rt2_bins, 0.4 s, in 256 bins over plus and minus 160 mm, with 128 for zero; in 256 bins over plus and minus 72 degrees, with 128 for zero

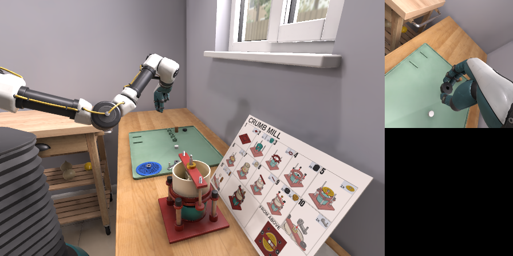R 550 -443 217, 0 0 -100, 67 74 0, 21, tips 15 29 124, 24 66 126, 7 66 125, -10 42 56, -22 42 51. Base. Camera -281 -956 490, 86 36 -36, 38 -92 1

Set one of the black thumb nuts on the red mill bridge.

0 129 126 129 128 128 128 239 128 128 128 128 128 128 128 128 128 128 128 128 128 128 128 128 128 128
